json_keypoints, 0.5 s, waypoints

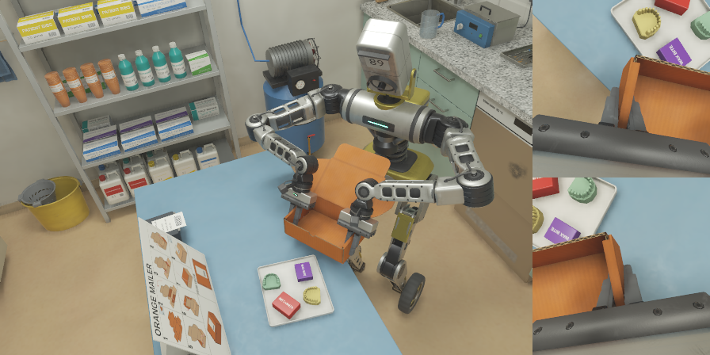R 480 -112 83, 47 -1 -88, -1 -100 0, 9. L 482 108 84, 47 -1 -88, -1 -100 1, 9. Base. Camera 1229 524 1165, -54 -52 -66, -62 78 -11
{"right": {"points": [424.3, -111.8, 189.5, 480.3, -97.8, 83.3, 480.2, -127.1, 83.4]}, "left": {"points": [425.5, 108.9, 189.7, 481.5, 93.3, 83.8, 481.7, 122.3, 83.6]}, "base": [0.0, 0.0, 0.000]}

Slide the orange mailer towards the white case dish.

{"right": {"points": [423.8, -112.4, 189.9, 479.7, -98.9, 83.7, 479.7, -126.3, 83.7]}, "left": {"points": [425.3, 108.5, 189.9, 481.4, 94.5, 83.9, 481.5, 120.8, 83.8]}, "base": [12.0, -2.5, -0.300]}
